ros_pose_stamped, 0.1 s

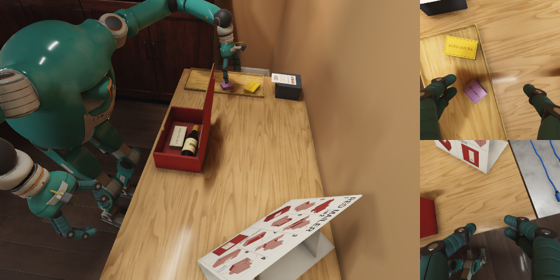R 438 -413 975, 43 14 -89, -3 -99 -17, 45, tips 0 -31 146, 12 31 147, -12 31 147. L 552 398 897, 26 -5 -96, -14 -99 2, 109, tips 0 64 146, 12 -62 147, -12 -63 146. Base. Camera 747 -567 1499, -19 65 -73, 95 31 3
right_pose: {position: {x: 0.4382, y: -0.4134, z: 0.9747}, orientation: {x: -0.972, y: 0.031, z: -0.217, w: 0.079}}
right_gripper: {position: 0.0450}
right_thumb: {thumb_x: 0.0000, thumb_y: -0.0313, thumb_z: 0.1457}
right_index: {index_x: 0.0115, index_y: 0.0307, index_z: 0.1468}
right_middle: {middle_x: -0.0115, middle_y: 0.0310, middle_z: 0.1468}
left_pose: {position: {x: 0.5518, y: 0.3980, z: 0.8966}, orientation: {x: 0.989, y: -0.066, z: 0.135, w: 0.017}}
left_gripper: {position: 0.1093}
left_thumb: {thumb_x: 0.0000, thumb_y: 0.0638, thumb_z: 0.1455}
left_index: {index_x: 0.0115, index_y: -0.0625, index_z: 0.1466}
left_middle: {middle_x: -0.0115, middle_y: -0.0628, middle_z: 0.1465}
base: {forward: 0.0000, left: 0.0000, turn_left: 0.000}

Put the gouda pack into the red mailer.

right_pose: {position: {x: 0.4382, y: -0.4133, z: 0.9744}, orientation: {x: -0.972, y: 0.031, z: -0.217, w: 0.079}}
right_gripper: {position: 0.0456}
right_thumb: {thumb_x: 0.0000, thumb_y: -0.0313, thumb_z: 0.1456}
right_index: {index_x: 0.0115, index_y: 0.0315, index_z: 0.1467}
right_middle: {middle_x: -0.0115, middle_y: 0.0308, middle_z: 0.1470}
left_pose: {position: {x: 0.5930, y: 0.4342, z: 0.8922}, orientation: {x: 0.984, y: -0.093, z: 0.152, w: 0.019}}
left_gripper: {position: 0.1094}
left_thumb: {thumb_x: 0.0000, thumb_y: 0.0640, thumb_z: 0.1454}
left_index: {index_x: 0.0115, index_y: -0.0622, index_z: 0.1464}
left_middle: {middle_x: -0.0115, middle_y: -0.0622, middle_z: 0.1463}
base: {forward: -0.0001, left: 0.0000, turn_left: 0.000}
